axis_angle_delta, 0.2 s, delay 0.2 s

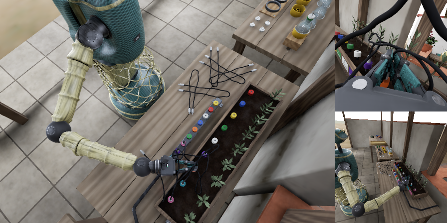R 897 -446 156, 81 59 -1, 59 -81 1, 6. Camera 931 -605 1100, -28 30 -91, 81 59 -5

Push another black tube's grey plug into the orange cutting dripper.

position: 0.1 0.1 -0.8; rotation: 0.73 0.40 0.55 1.0; gripper: 0.0
